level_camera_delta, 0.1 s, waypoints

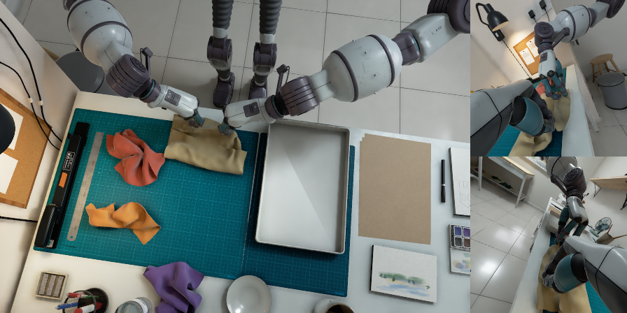R -138 1000 434, 5 100 1, 94 -5 -32, 0, tips 20 53 153, 30 64 155, 6 75 153. L -6 979 395, -28 96 0, 93 27 25, 0, tips 20 -49 154, 30 -60 154, 6 -62 155. Base. Camera 1038, 1 96 29, 100 -1 0

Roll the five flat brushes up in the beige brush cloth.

R500492498502501497500t503512496i499492496m500500500 L499500500502500499500t503484495i499507498m501504497 B500500500
